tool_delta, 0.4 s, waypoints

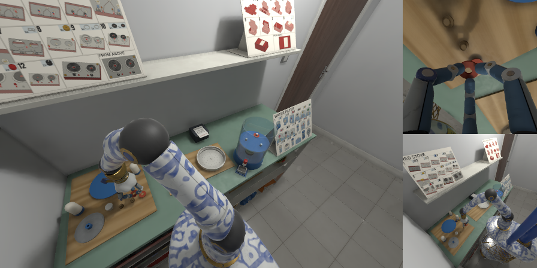R -340 675 288, -2 100 1, 50 0 87, 21, tips 0 -18 145, 16 9 145, -17 9 145. Base. Camera 1622, 0 69 73, 100 0 0

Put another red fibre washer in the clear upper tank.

R418614440503505500486t500502499i495498498m505498498 B500500500
